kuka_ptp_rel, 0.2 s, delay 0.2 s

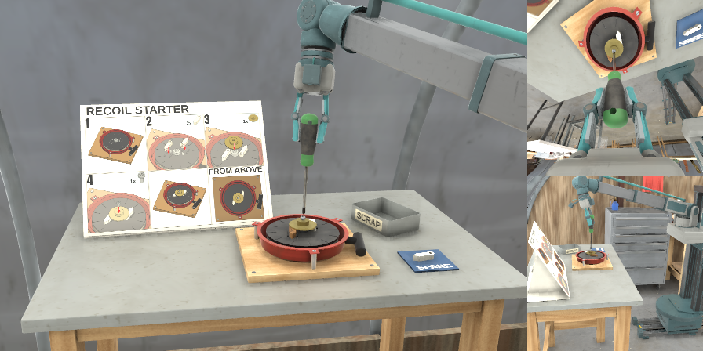R joints -27 102 269 263 14 -112 -127, 858 464 1108, -25 13 -96, -38 -92 -2, 32. Torso joints 624. Camera -147 705 1341, 95 -14 -29, -15 -99 1

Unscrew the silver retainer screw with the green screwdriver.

PTP_REL {A1 -0.33, A2 0.43, A3 -15.0, A4 -14.9, A5 -1.55, A6 6.93, A7 24.20}
GRIP(23.0)
